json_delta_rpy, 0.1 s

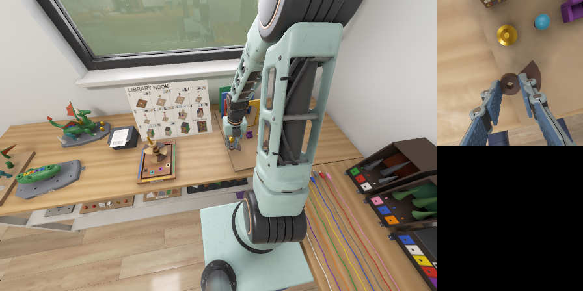R 407 -20 863, 0 -1 -100, -1 -100 1, 29. Base. Head -10 55. Camera -9 122 1480, 56 -10 -82, -17 -99 0

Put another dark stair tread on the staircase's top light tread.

{"arm": {"position": {"x": 1.7, "y": 20.1, "z": 14.8}, "rotation": {"roll": 0.0, "pitch": -0.1, "yaw": -3.1}, "grip": 0.15}}
